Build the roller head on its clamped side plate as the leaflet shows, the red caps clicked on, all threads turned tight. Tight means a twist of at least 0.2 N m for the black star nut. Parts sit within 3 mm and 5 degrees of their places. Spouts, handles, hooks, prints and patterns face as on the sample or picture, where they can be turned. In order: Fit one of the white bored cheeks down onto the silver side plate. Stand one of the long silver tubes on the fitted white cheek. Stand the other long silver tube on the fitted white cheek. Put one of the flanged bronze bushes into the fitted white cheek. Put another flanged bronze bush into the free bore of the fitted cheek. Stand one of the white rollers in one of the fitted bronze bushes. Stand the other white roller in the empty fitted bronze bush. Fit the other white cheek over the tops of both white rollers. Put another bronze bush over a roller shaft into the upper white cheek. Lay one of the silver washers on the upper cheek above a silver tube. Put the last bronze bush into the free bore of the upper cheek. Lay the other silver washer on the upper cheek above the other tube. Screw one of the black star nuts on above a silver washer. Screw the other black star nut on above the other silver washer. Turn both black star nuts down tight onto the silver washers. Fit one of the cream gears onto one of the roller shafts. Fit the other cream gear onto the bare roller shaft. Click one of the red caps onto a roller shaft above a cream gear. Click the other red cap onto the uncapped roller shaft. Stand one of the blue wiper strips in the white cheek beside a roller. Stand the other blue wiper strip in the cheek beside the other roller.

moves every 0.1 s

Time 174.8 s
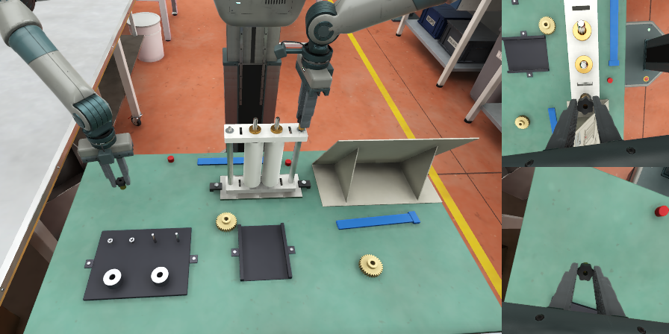C548 R404686405500600500596500527028e354569453 L535637423500600500482500598028e612534427

R531438506500490500500
R543444507500486500500
R551450508501485501500
R557454508501484500500e522484469
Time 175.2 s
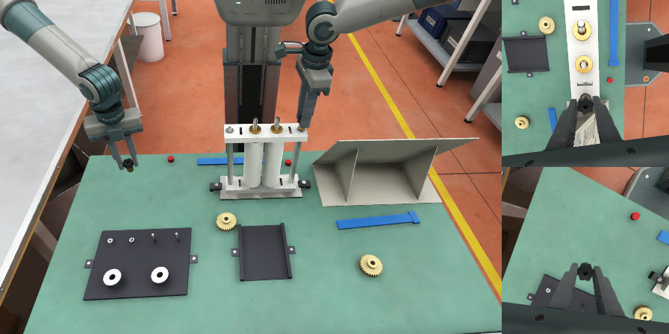C548 R416667407500600500592500540028e354563452 L535637423500600500482500598028e612534427

R559456509501483500500e526482465
R560457509500483500500e529481464
R561459509500483500500e533480462
R562461509500483500500
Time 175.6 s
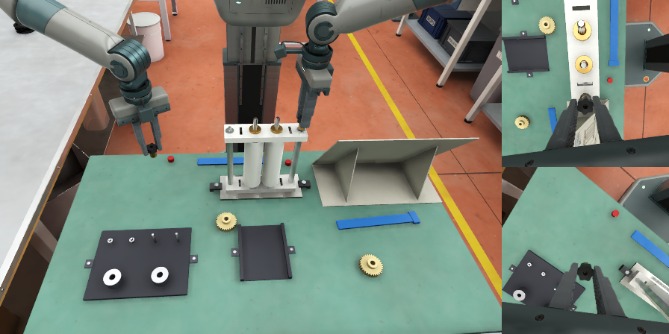C548 R435653409499600500583501556028e362557440 L535637423500600500482500598028e612534427

R563463509500482500500
R564463510500482500500
R564464511500482500500
R565465511500482499500e552479464
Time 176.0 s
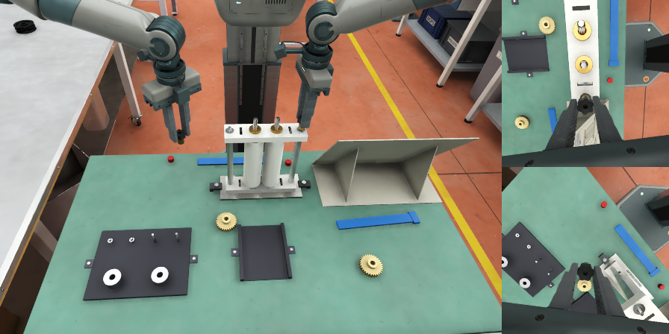C548 R453643410499600499571501570028e377550427 L535637423500600500482500598028e612534427

R564468512501482499500e557479466
R563474513501483499500e558482469
R560481514500484500500e556486472
R552490515500486500500
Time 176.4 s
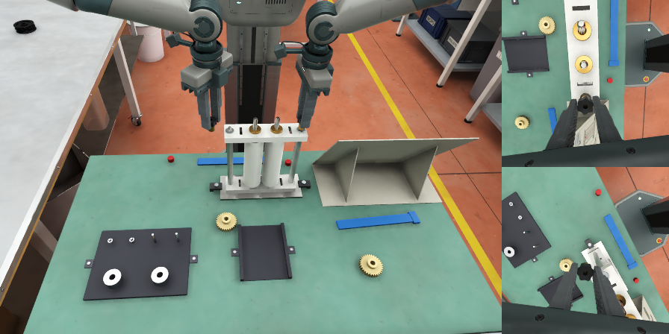C548 R476633414499600500554500584028e395544415 L535637423500600500482500598028e612534427

R542496514500488500500
R530500512500492499500
R519501509500494499500
R511501505
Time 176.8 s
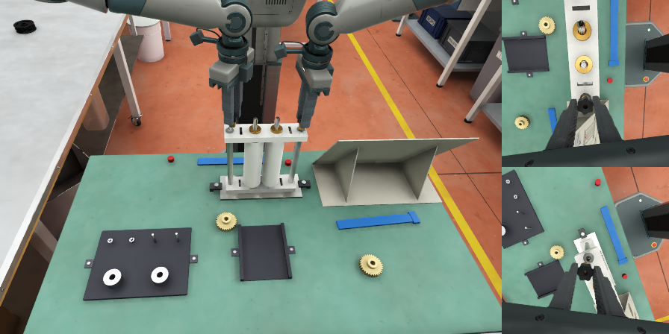C548 R488632417500600500544500590028e407543410 L535637423500600500482500598028e612534427

R505500503
hold
hold
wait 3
R499500502
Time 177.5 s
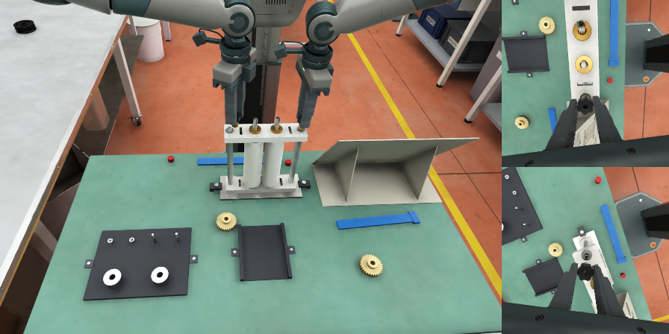C548 R489632417500600500543500590028e408544410 L535637423500600500482500598028e612534427

hold
hold
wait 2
R497499503
R493500505
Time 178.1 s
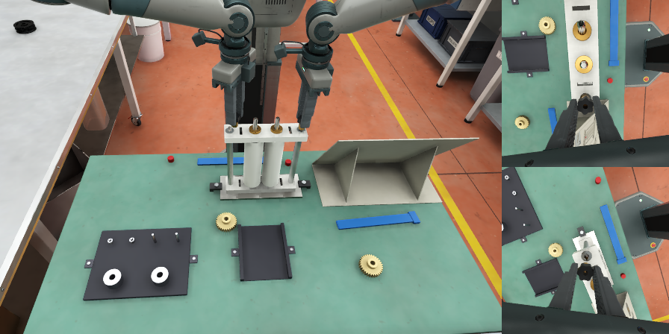C548 R489632417500600500543500590028e408544410 L535637423500600500482500598028e612534427

R490501506
R490502506
R493504504
R497508502
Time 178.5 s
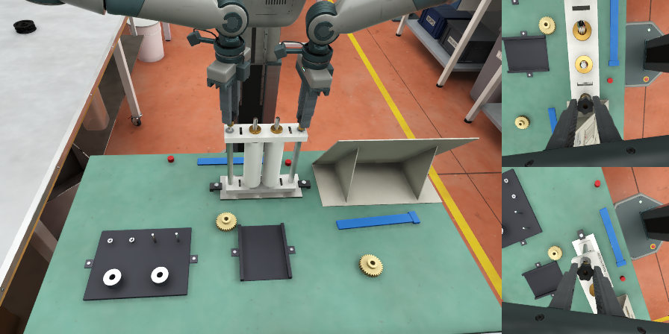C548 R486633419500600500543500590028e404545411 L535637423500600500482500598028e612534427

R499510502
R500511502
hold
R501503501
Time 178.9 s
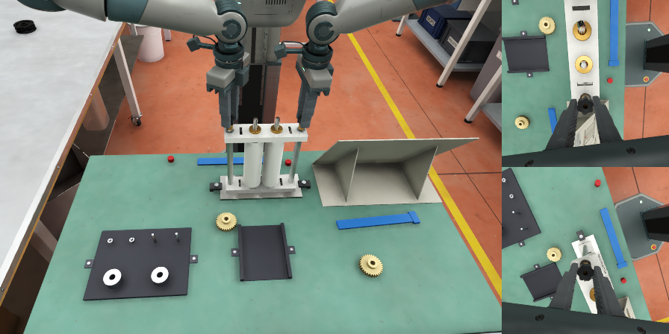C548 R486637419500600500543500590028e404547411 L535637423500600500482500598028e612534427

hold
R500500502500500500500
hold
hold
R500500502500511500500
